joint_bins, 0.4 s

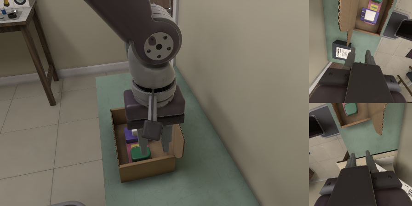R joints 1 31 28 84 0 38 -87, 489 -198 243, 0 0 -100, 100 -7 0, 32. L joints -2 38 19 82 5 41 -89, 515 162 248, 0 -6 -100, -100 -5 1, 32. Torso joints 847. Base. Camera 425 -485 596, 17 75 -64, 97 -23 -1

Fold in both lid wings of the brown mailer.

133 175 104 71 186 168 75 86 148 164 116 86 182 157 65 87 128 128 128 128
